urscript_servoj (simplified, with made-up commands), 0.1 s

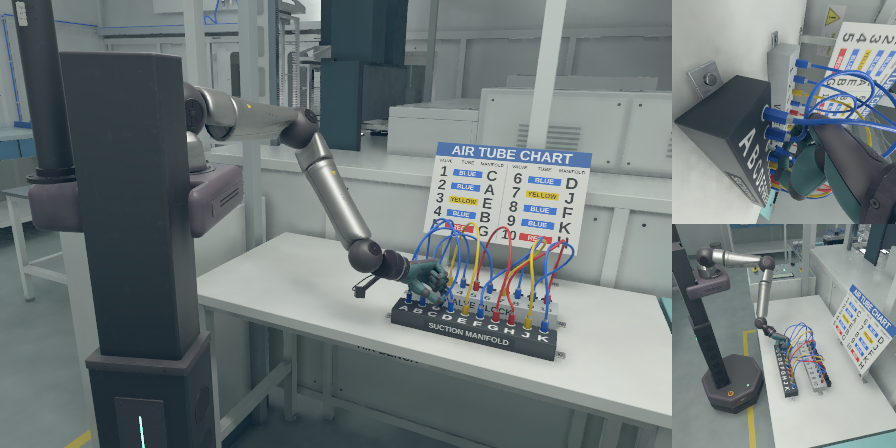R joints 31 98 -41 91 14 -54 -21, 252 -550 62, -28 -80 -53, 94 -34 1, 1, tips 17 36 106, 19 57 108, 7 45 62, -10 42 56, -22 41 51. Torso joints 880. Base. Camera -785 -372 554, 95 8 -29, 9 -100 2
servoj([0.5407, 1.7179, -0.7233, 1.5858, 0.2522, -0.9497, -0.3638])
rq_move(254)
set_thumb([0.017, 0.036, 0.106])
set_index([0.019, 0.057, 0.108])
set_middle([0.007, 0.045, 0.062])
set_ring([-0.010, 0.042, 0.056])
set_little([-0.022, 0.041, 0.051])
set_torso([0.880])
set_base([0.000, 0.000, 0.0000])

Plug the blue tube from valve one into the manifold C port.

servoj([0.5512, 1.6944, -0.7141, 1.6002, 0.1963, -0.9427, -0.3277])
rq_move(255)
set_thumb([0.021, 0.058, 0.090])
set_index([0.023, 0.034, 0.091])
set_ring([-0.010, 0.043, 0.056])
set_little([-0.021, 0.040, 0.052])
set_base([0.000, 0.000, -0.0001])
